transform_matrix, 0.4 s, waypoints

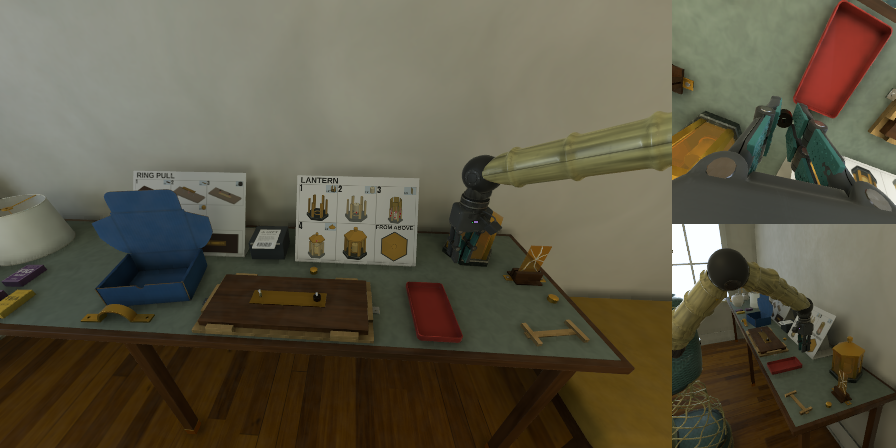R 690 -384 905, 1 -1 -100, 2 100 -1, 18. Camera 140 -6 1349, 85 -5 -52, -6 -100 0
matrix: -1.000 0.019 0.006 0.690 0.019 1.000 -0.015 -0.384 -0.006 -0.015 -1.000 0.905; gripper: 0.018

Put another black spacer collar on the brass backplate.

matrix: -1.000 0.019 0.006 0.686 0.019 1.000 -0.008 -0.375 -0.006 -0.007 -1.000 0.872; gripper: 0.011
